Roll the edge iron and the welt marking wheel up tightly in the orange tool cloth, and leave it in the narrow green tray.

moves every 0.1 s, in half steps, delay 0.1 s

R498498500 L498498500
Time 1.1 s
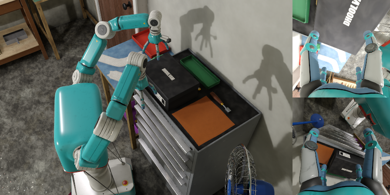C551 R483753459499600500482499598126t500427623i572500623m500572623r428500623e453730400 L503775562500600500519500402126t500573623i573500623m500427623r427500623e434742570

R498494500e508502499 L498494500
R498486500e525502495 L498486500e503500510
R498476500e535498494 L496474500e506494517
R498466500e535490494 L498466500e504486517
R496458500e531480498 L498456500e505476511
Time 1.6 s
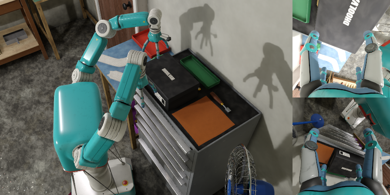C551 R483747459499600501482499598126t500427623i572500623m500572623r428500623e459729400 L503769562500600500519500402126t500573623i573500623m500427623r427500623e435741572

R496450500e518470502 L498448500e505470507
R496444500e503460508 L496442500e508468503
R498446500e493456507 L498446500e508468501
R498452500e494456503 L498452500e506468503
R498456500e496458500 L498456498e503466504
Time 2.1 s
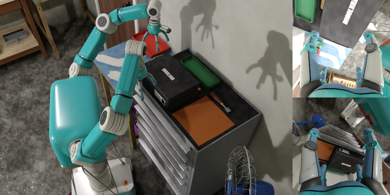C551 R482735459499600501482499598126t500427623i572500623m500572623r428500623e460718401 L503757562500600500519500402126t500573623i573500623m500427623r427500623e437732573

R498456500e498458500 L498456498e502464502
R498454500e496456502 L500454500e504464502
R498454500e496456502 L500452500e504464502
R498452500e498456500 L498454500e504464502
R498454500e498458500 L498454500e502464502
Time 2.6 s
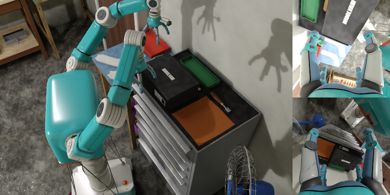C551 R482723459499600501482499598126t500427623i572500623m500572623r428500623e460706401 L503745562500600500519500402126t500573623i573500623m500427623r427500623e438722573

R498454500e496456502 L498454500e502464502
R498454500e496456502 L498454500e504464502
R498454500e498458500 L498456500e504464502
R498458500e502460498 L498456500e504464502
R500456500e500458500 L498454500e504464502
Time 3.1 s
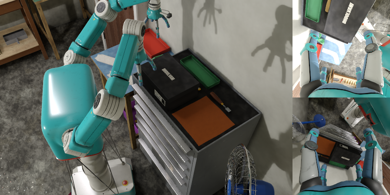C551 R482712460499600500482499598126t500427623i572500623m500572623r428500623e459695402 L503733562500600500518500402126t500573623i573500623m500427623r427500623e439712574

R500456498e500458500 L500456500e504464502
R498454500e498458500 L498456500e504466502
R496456500e500460498 L498458500e503468504
R498458500e502460498 L498458500e503466504
R498462500e507462495 L498462500e501466506
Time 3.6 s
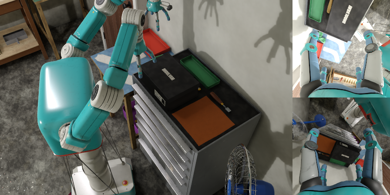C551 R483700460499600500482499598126t500427623i572500623m500572623r428500623e459684402 L503721562500600500519500402126t500573623i573500623m500427623r427500623e440703574

R498470500e505466493 L498470500e499468508
R498482498e503478494 L498480500e499480506
hold
R498496500
hold
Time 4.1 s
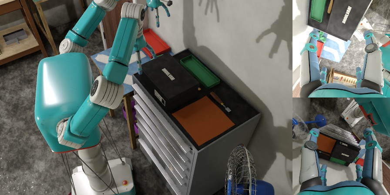C551 R483697459499600501482499598126t500427623i572500623m500572623r428500623e460679401 L503719562500600500519500402126t500573623i573500623m500427623r427500623e440699575

hold
hold
hold
B500500495
B500500488
B500500477
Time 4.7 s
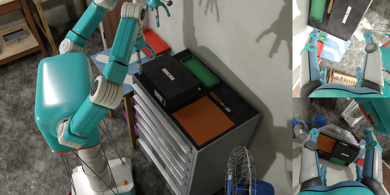C551 R483697459499600500483499599126t500427623i572500623m500572623r428500623e459679400 L504718561500600500517500402126t500573623i573500623m500427623r427500623e441699575

L496496498 B500499468
L498496496 B500498461
B500497454
R502498498 B500496447
B500495440
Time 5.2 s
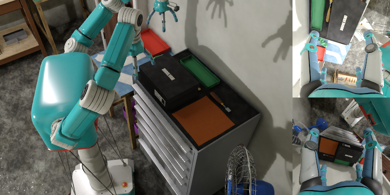C551 R480697447499600501498499600126t500427623i572500623m500572623r428500623e448679393 L517718545500600500503500400126t500573623i573500623m500427623r427500623e457699568

L500498498 B500493435
B500491431
B500488426
R500498498 L500496498 B501486421
B502484420
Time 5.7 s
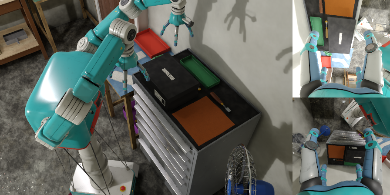C551 R473697431500600501521499598126t500427623i572500623m500572623r428500623e427679384 L532718517500600500479500402126t500573623i573500623m500427623r427500623e482699551

B502481421
B502479424
B501476427
B500473429
B500471427
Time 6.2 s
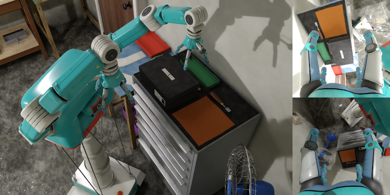C551 R459697409500600501552499585126t500427623i572500623m500572623r428500623e403679381 L543718472500600500448500414126t500573623i573500623m500427623r427500623e505698523

B500468426
B500466434
B500463443
B499461451
B499458461
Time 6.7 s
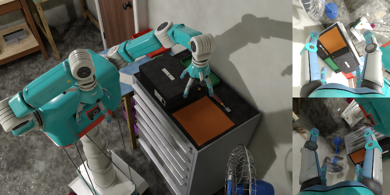C551 R443697395500600501574499568126t500427623i572500623m500572623r428500623e382679383 L541718432500600500426500432126t500573623i573500623m500427623r427500623e519699492

L500498503 B498456465
B498454470
B497452480
L501498503 B497451486
L500496507 B496450489
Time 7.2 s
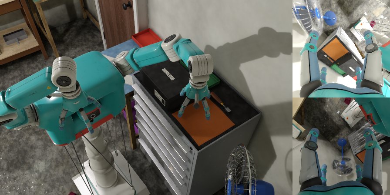C551 R436697389500600501582499557126t500427623i572500623m500572623r428500623e373679386 L538718413500600500418500442126t500573623i573500623m500427623r427500623e524699476

B496449496
B499449500
B509449499
R500498496 B524449510
B538450518
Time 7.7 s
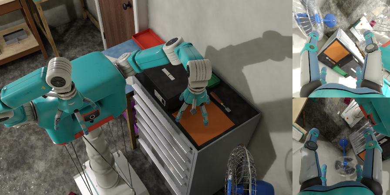C551 R434696385501600500585499553126t500427623i572500623m500572623r428500623e372679383 L536717404501600500416500446126t500573623i573500623m500427623r427500623e527698466

B548451520
L508502498 B554452521
B556453521
B555454522
B549455522
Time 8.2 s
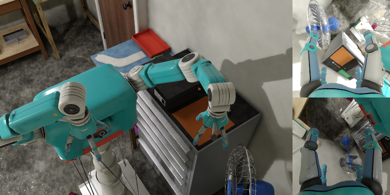C551 R449697361500600501585499553126t500427623i572500623m500572623r428500623e387679359 L552719380500600500415500447126t500573623i573500623m500427623r427500623e543699441

B540455522
B526455522
B512455523
hold
hold
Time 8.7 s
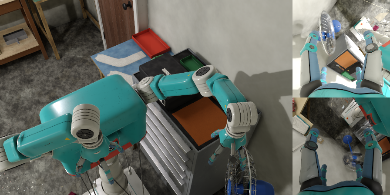C551 R459697349500600501582499557126t500427623i572500623m500572623r428500623e397679347 L562718373500600500418500443126t500573623i573500623m500427623r427500623e548698436

hold
hold
hold
hold
hold
